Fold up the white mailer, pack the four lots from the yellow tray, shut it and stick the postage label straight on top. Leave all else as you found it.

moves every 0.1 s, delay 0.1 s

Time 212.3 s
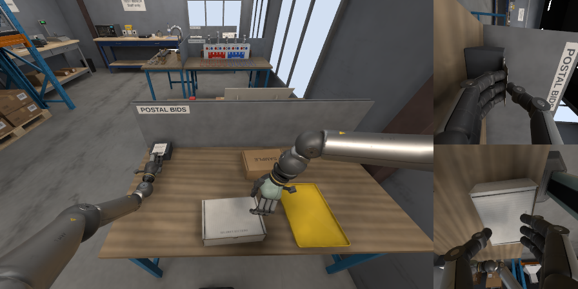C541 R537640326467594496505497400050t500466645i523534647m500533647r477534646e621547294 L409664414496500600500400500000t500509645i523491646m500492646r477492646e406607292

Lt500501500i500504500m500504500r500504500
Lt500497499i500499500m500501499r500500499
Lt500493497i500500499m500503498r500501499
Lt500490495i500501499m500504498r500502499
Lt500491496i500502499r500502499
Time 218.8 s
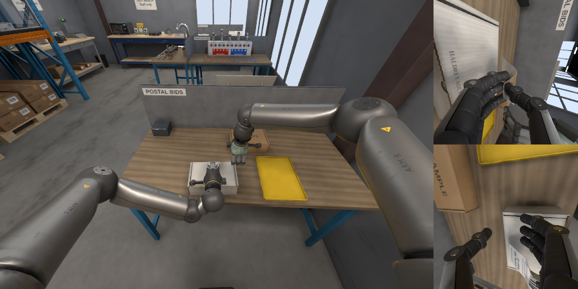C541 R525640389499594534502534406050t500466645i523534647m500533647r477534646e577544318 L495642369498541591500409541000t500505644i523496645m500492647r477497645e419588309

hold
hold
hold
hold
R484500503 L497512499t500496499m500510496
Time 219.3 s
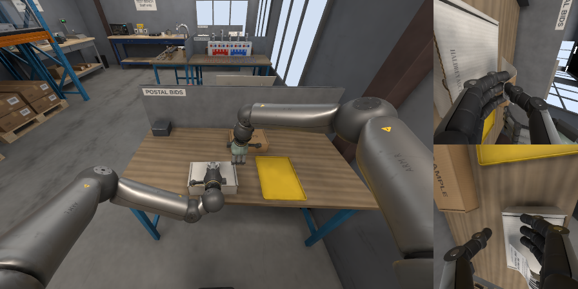C541 R525640389499594534502534406050t500466645i523534647m500533647r477534646e577544319 L495642370498540591500409540000t500505644i523496645m500492647r477497645e418588309

R469501507 L495524499
R461503508 L495525499
R461505508 L497519499
R464508506 L500514498
R465510504 L501511497
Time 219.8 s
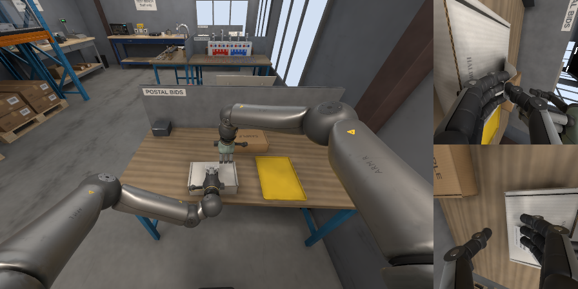C541 R509642394499594534502534406050t500466645i523534647m500533647r477534646e562548321 L494652370498540591500409540000t500506645i523496645m500492647r477498645e419593307

R468513502 L501506498
R472514502
R482511500
R492505499
hold
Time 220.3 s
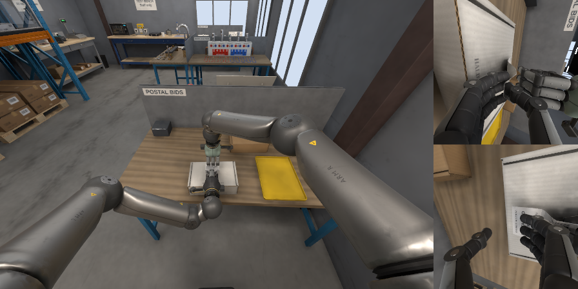C541 R495649395500594534502534406050t500466645i523534647m500533647r477534646e544555321 L494655370498540591500409540000t500506645i523496645m500492647r477498645e420595307

hold
hold
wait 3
L501499498
hold
hold
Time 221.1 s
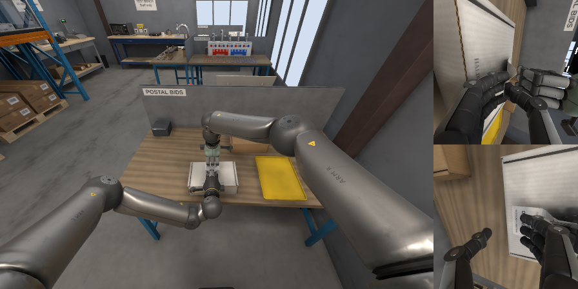C541 R495649395499594534502534406050t500466645i523534647m500533647r477534646e544555321 L494655370498540591500409540000t500506645i523496645m500492647r477498645e420595307

L501499499
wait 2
R499502505
R498505511
R497507510
R498507505
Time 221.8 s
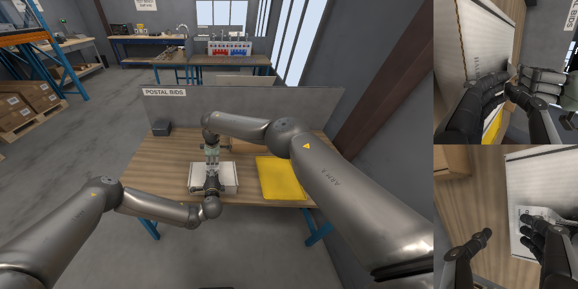C541 R494650398499594534502534406050t500466645i523534647m500533647r477534646e540557320 L494655370498540591500409540000t500506645i523496645m500492647r477498645e420595307

R500509501
R501512499
R501512498 L501498499
R501509498 L501498500
R502508498 L500498500
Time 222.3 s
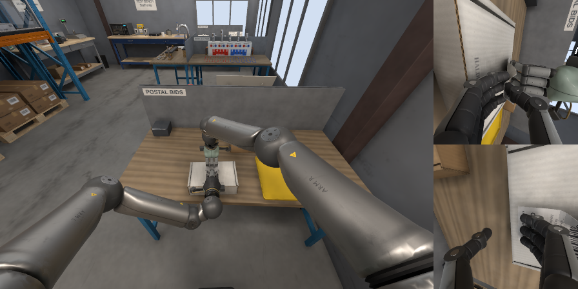C541 R494656400499594534502534406050t500466645i523534647m500533647r477534646e535563318 L494655370498540591500409540000t500506645i523496645m500492647r477498645e420595307

R501507498 L500498500t500497499i500501500m500508497
R501506498 Lt500499500i500501500m500503499
Lt500501500i500499500m500500499
Rm500502501 Lm500499500r500499500
Ri500502501m500503501r500502501 Lt500501500i500498500r500498500
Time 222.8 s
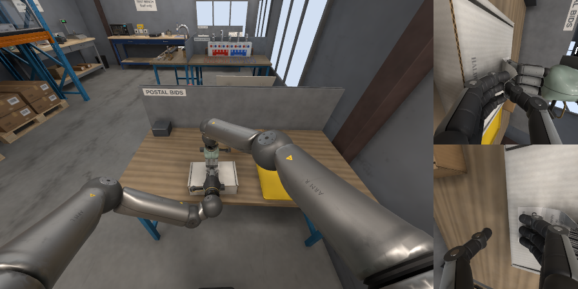C541 R493658401499594534502534406048t500466645i523532646m500531646r477532646e533564318 L494655371498540591500408540000t500506645i523497645m500491647r477498645e420595307

Lt500502500i500498500m500499500
Ri500503501m500504501 Lt500503500i500496500m500497500r500496500
Rm500505501r500503501 Lt500508500i500492501m500492500r500492501
Ri500504502r500503502 Lt500510500i500490501m500489499r500489501
Rr500504502 Lm500490499
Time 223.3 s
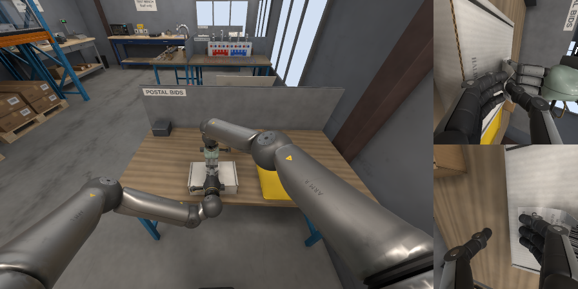C541 R493658401499594534502534406047t500466645i523531646m500531646r477531646e533565318 L494654371498540591500409540004t500509645i523492645m500488647r477494645e420595307

Rm500506501 Lm500492499r500494501
Ri500504501 Li500498501r500497501
Lm500498500
Ri500505501m500505501r500504501 Lm500501500
Rr500505501 Lm500502500r500499500
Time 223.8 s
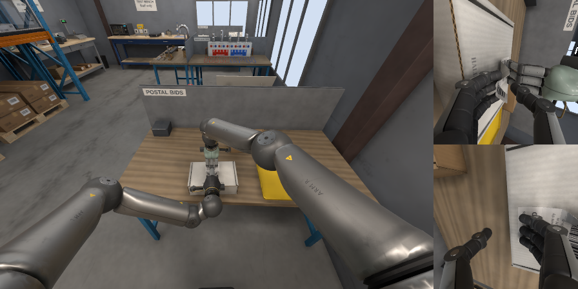C541 R493658401499594534502534406049t500466645i523532647m500532646r477532647e533564318 L494655371498540591500408540023t500517645i523484646m500477646r477484646e420595307

Rm500506501 Lm500503500
Ri500505501 Lm500503500
Lm500503500
Ri500505501r500505501 Lm500503500
Ri500506501 Lm500503500r500501500
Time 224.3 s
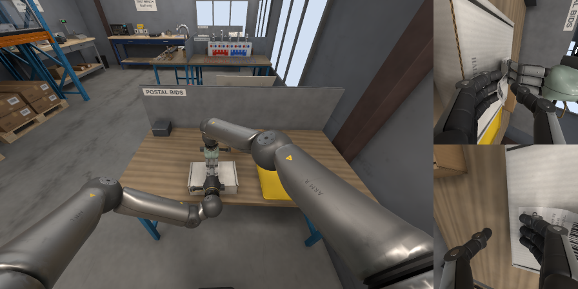C541 R493657401499594534502534406049t500466645i523532647m500533646r477532647e533564318 L494654371498540591500409540020t500518645i523484647m500480646r477483646e420595307

L501499497t500501500i500499500m500501500r500499500
Rr500505501 L501498491
L501498485t500502500i500498500m500499500r500498500
Rr500505501 L502497481t500502500i500498500m500501498
L501497477498500500500
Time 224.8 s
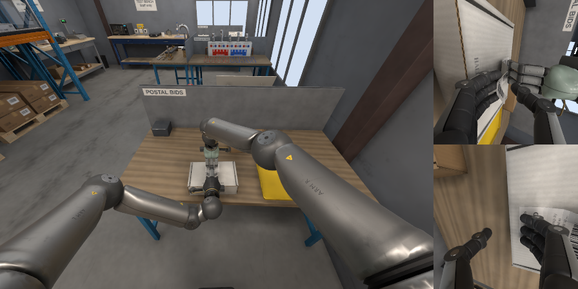C541 R493657401499594533502533406050t500466645i523534647m500534646r477533647e533564318 L494654370498540592500408540022t500518645i523483647m500478648r477483647e421593308

L497497474495500500500m500501498
R502505496i500504501m500504501 L492499471491500500500
R502506490m500503501 L486500469488500500500
R502506484i500504501 L482500470487500500500m500499500
R502505480 L477501470488500499500
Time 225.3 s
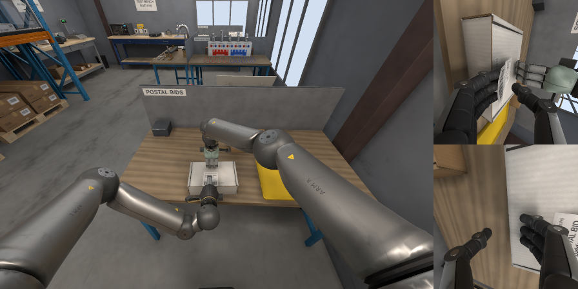C541 R494657400499594534501534406049t500466645i523532647m500533647r477532647e535563319 L491654355499551586500414551022t500520645i523482647m500480646r477482647e417589309

R501505479500500500500 L477501475490500499500
R501505479i500506501m500506501 L485500485494500500500m500499501
R501505480i500507501 Lm500499501
R502505481r500507501 Lm500499501
R503505481m500507501
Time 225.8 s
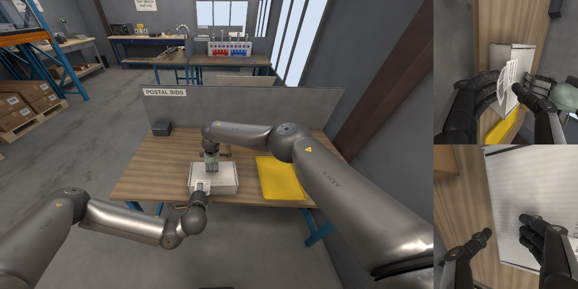C541 R494658391500594535501535406049t500466645i523532647m500532647r477532647e545561321 L482655345499563578499422563023t500520645i523482647m500479646r477482647e402596299

R502505480
R501505479i500508501e507498501
R501505480r500508501
R501505480
R502505480m500507501
